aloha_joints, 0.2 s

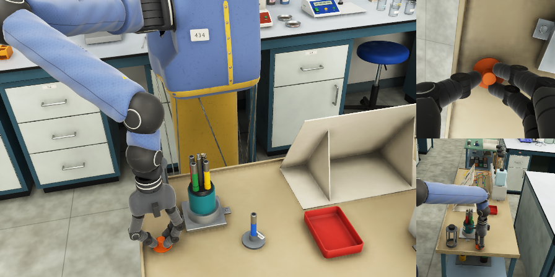R joints 111 40 -125 96 -67 13 47, 811 -318 827, 0 0 -100, -12 99 0, 12, tips 0 -18 175, 15 19 176, -15 15 175. Torso joints 590. Camera 1528 -311 1584, -82 16 -55, 22 97 -6
[1.939, 0.704, -2.181, 1.684, -1.176, 0.227, 0.822, 0.08, 0.000, -0.018, 0.175, 0.015, 0.019, 0.176, -0.015, 0.015, 0.175, 0.590]

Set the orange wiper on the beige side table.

[1.940, 0.704, -2.180, 1.684, -1.177, 0.228, 0.822, 0.11, 0.000, -0.019, 0.175, 0.015, 0.022, 0.176, -0.015, 0.017, 0.175, 0.590]
